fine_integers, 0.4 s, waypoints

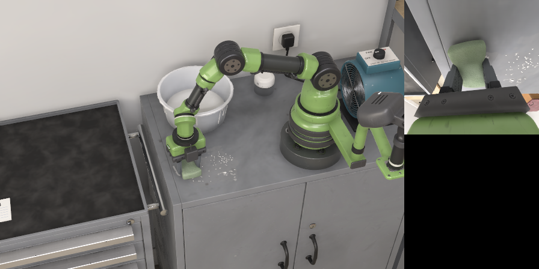R 357 -18 16, 0 0 -100, -99 -14 0, 41. Camera 618 1176 1347, -18 -69 -71, -97 26 -1
35727,-1755,1570,23707,-20565,1,4116

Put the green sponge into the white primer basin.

35074,2657,1468,23707,-20566,15,3986
